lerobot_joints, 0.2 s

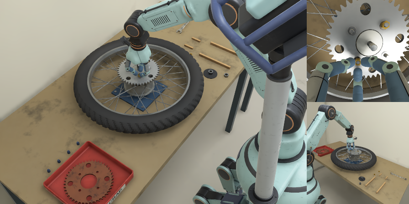R joints -11 23 91 -8 53 142, 516 84 159, 8 -7 -99, -58 -81 1, 13, tips 0 -14 146, 14 7 146, -12 7 146. Torso joints 194. Base. Camera -168 777 1083, 44 -49 -75, -76 -66 -1
{"j1.pos": -11.3, "j2.pos": 22.8, "j3.pos": 90.9, "j4.pos": -8.5, "j5.pos": 52.6, "j6.pos": 141.7, "grip.pos": 9, "thumb_x.pos": 0.0, "thumb_y.pos": -14.4, "thumb_z.pos": 146.1, "index_x.pos": 13.6, "index_y.pos": 7.2, "index_z.pos": 145.9, "middle_x.pos": -12.4, "middle_y.pos": 7.0, "middle_z.pos": 145.7, "t1.pos": 193.7, "forward.pos": 0.0, "left.pos": 0.0, "turn_left.pos": 0.0}

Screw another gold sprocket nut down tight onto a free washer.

{"j1.pos": -11.4, "j2.pos": 22.8, "j3.pos": 90.9, "j4.pos": -8.9, "j5.pos": 52.6, "j6.pos": 113.8, "grip.pos": 12, "thumb_x.pos": 0.0, "thumb_y.pos": -16.9, "thumb_z.pos": 146.1, "index_x.pos": 14.8, "index_y.pos": 7.9, "index_z.pos": 146.1, "middle_x.pos": -14.3, "middle_y.pos": 8.0, "middle_z.pos": 145.8, "t1.pos": 193.7, "forward.pos": 0.1, "left.pos": 0.1, "turn_left.pos": 0.0}
